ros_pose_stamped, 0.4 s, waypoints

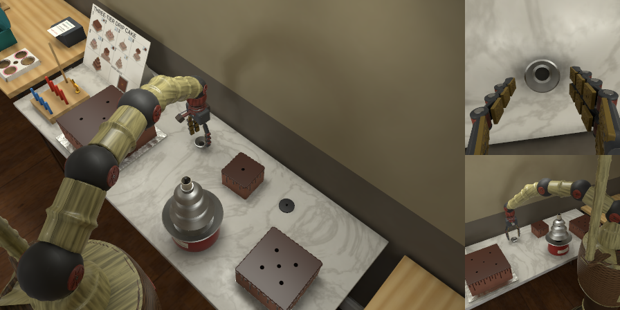R 690 432 61, 0 0 -100, 0 100 0, 80. Base. Camera 145 -493 1356, 36 48 -80, 78 -62 -2
pose: {position: {x: 0.6905, y: 0.4320, z: 0.0606}, orientation: {x: -0.001, y: 1.000, z: 0.002, w: 0.001}}
gripper: {position: 0.0804}
base: {forward: 0.0000, left: 0.0000, turn_left: 0.000}

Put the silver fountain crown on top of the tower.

pose: {position: {x: 0.6911, y: 0.4319, z: 0.0338}, orientation: {x: -0.001, y: 1.000, z: 0.002, w: 0.001}}
base: {forward: 0.0001, left: -0.0002, turn_left: 0.000}
